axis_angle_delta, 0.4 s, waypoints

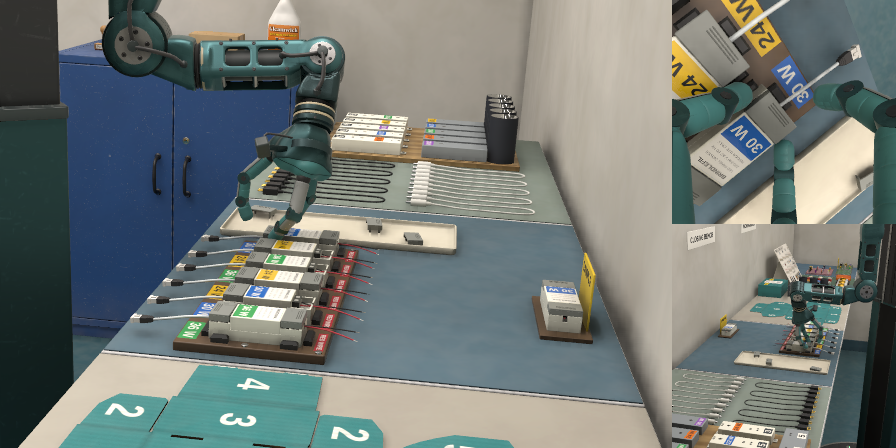R 221 -128 53, -30 24 -92, 20 96 18, 54, tips 0 -36 153, 30 17 152, -31 18 152. Base. Camera -401 -1351 462, 49 82 -28, 86 -50 5

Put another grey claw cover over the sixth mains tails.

position: 0.7 2.1 2.9; rotation: -0.01 -0.17 0.98 9.1; gripper: 5.6; thumb: 0.0 0.0 0.0; index: 0.2 0.1 0.1; middle: 0.0 0.0 0.0
base: 0.0 0.0 0.0
